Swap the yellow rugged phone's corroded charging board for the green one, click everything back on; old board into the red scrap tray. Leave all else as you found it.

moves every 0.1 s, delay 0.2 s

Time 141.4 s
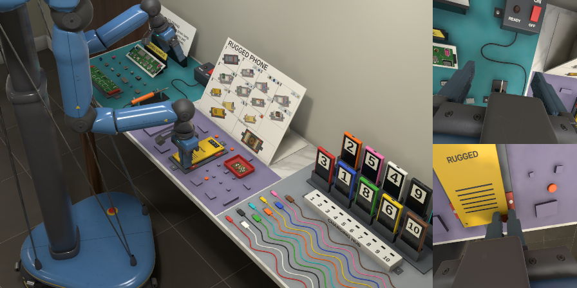C540 R474853640500600500560500420012e395792627 L459820762532594512561489421094e369791730

hold
hold
R500499499
R505495497
R512490493
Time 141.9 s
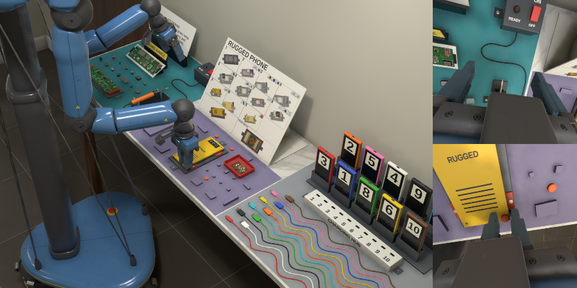C540 R474853640500600500560500420022e394792627 L459820762532594512561489421094e369791730

R524492485
R533498479
R533503479
R527507482
R516510489
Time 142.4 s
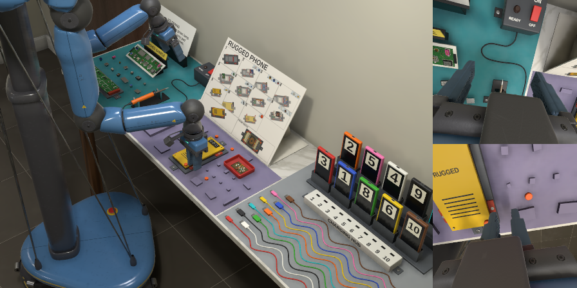C540 R483850634500600500560500420022e403792628 L458820762532594512561489421094e369791730

R507512496
R501508499
hold
hold
hold
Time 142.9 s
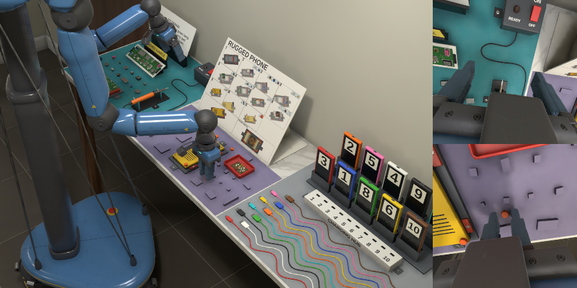C540 R491855628500600500560500420022e411791628 L459820762532594512561489421094e369791730

R500504500
R500507500
R500507500
R500505500
hold
